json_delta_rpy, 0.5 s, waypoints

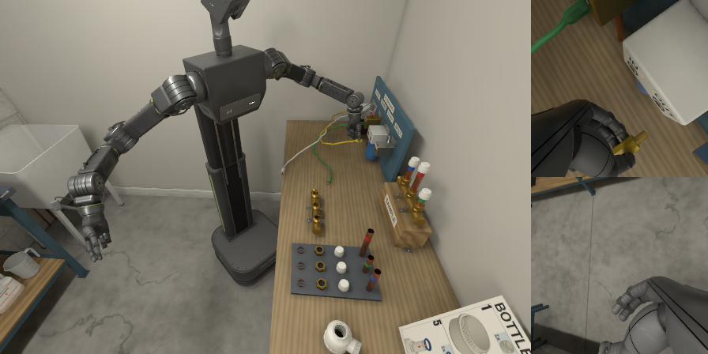R 306 -651 1117, 94 -10 -32, -34 -35 -88, 33, tips 13 16 104, 20 62 105, 6 62 105, -8 34 56, -18 33 50. L 367 528 1001, 65 -44 -62, 46 -42 78, 12, tips 14 -29 103, 20 -53 105, 5 -53 104, -9 -36 47, -19 -35 43. Base. Camera 922 -495 1723, -60 45 -66, 63 77 -5

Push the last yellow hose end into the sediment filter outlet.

{"right": {"position": {"x": -0.2, "y": -0.2, "z": -0.2}, "thumb": {"thumb_x": -0.2, "thumb_y": -0.6, "thumb_z": -0.1}, "index": {"index_x": 0.1, "index_y": 0.6, "index_z": 0.1}, "middle": {"middle_x": 0.1, "middle_y": 0.1, "middle_z": -0.2}, "ring": {"ring_x": -0.6, "ring_y": 0.2, "ring_z": 0.4}, "little": {"little_x": 0.1, "little_y": 0.0, "little_z": 0.0}}, "left": {"position": {"x": 21.0, "y": 20.2, "z": 1.7}, "rotation": {"roll": -1.6, "pitch": 1.6, "yaw": -3.3}, "grip": 0.00, "thumb": {"thumb_x": 4.7, "thumb_y": -28.2, "thumb_z": -14.4}, "index": {"index_x": -2.3, "index_y": 14.7, "index_z": -5.4}, "middle": {"middle_x": -0.5, "middle_y": 14.4, "middle_z": -7.4}, "ring": {"ring_x": 0.3, "ring_y": 0.2, "ring_z": 0.0}, "little": {"little_x": 0.3, "little_y": 0.0, "little_z": 0.1}}}
